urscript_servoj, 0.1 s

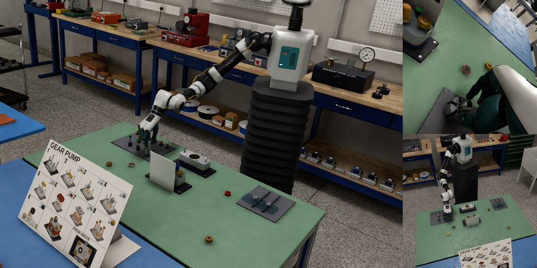R joints 11 42 75 31 -54 16, 473 -564 73, 0 0 -100, 92 -39 0, 13, tips 15 27 125, 15 66 125, 7 44 75, -10 40 66, -22 39 59. Torso joints 451. Base. Camera 1999 6 905, -89 -19 -43, -25 96 9
servoj([0.1905, 0.7255, 1.3058, 0.5374, -0.9342, 0.2826])
rq_move(221)
set_thumb([0.015, 0.027, 0.125])
set_index([0.015, 0.066, 0.125])
set_middle([0.007, 0.044, 0.075])
set_ring([-0.010, 0.040, 0.066])
set_little([-0.022, 0.039, 0.059])
set_torso([0.451])
set_base([0.000, 0.000, 0.0000])

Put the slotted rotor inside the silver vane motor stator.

servoj([0.1932, 0.7202, 1.2971, 0.5339, -0.9284, 0.2784])
rq_move(222)
set_thumb([0.014, 0.027, 0.124])
set_index([0.015, 0.067, 0.125])
set_middle([0.007, 0.044, 0.074])
set_ring([-0.010, 0.040, 0.067])
set_little([-0.021, 0.039, 0.060])
set_base([0.000, 0.000, -0.0003])
